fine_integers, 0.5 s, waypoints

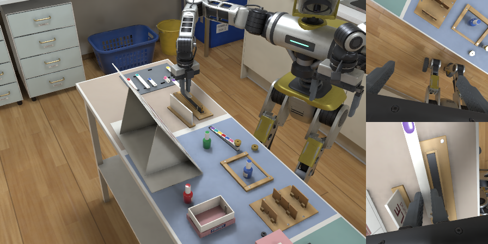R 331 -363 65, 0 0 -100, -95 31 0, 15. L 375 255 302, 0 0 -100, 0 -100 0, 110. Base. Camera 1351 576 950, -58 -54 -61, -68 73 -1
33091,-36306,6461,18470,-25350,-12,1492,37533,25546,30191,-31409,3,-10,11000,0,0,0

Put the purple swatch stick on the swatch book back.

34992,-27159,5485,18384,-25428,-7,0,37537,25556,30173,-31416,3,-7,11000,3,-3,0
